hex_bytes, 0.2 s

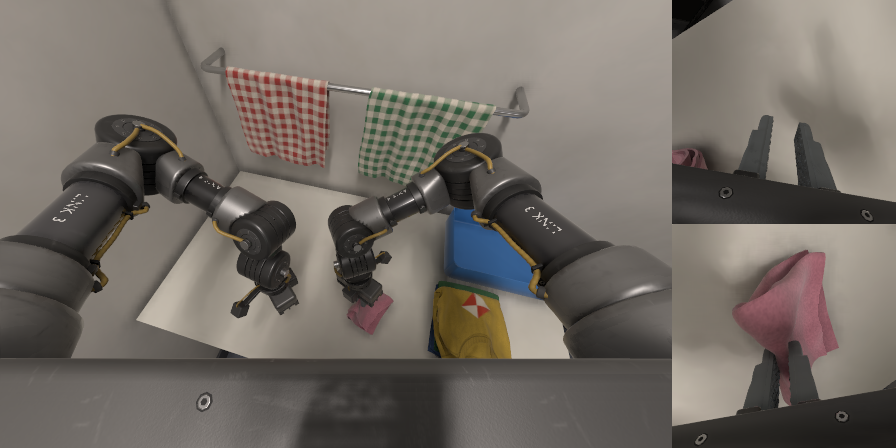R 70 684 209, 14 98 -12, 73 -19 -65, 10. L -131 626 193, 0 100 -1, -56 0 83, 22. Base. Head 0 56. Camera 757, 0 83 56, 100 0 0

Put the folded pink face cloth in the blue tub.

7FC89671486F811805F36800800800800800800CBD800800800800800
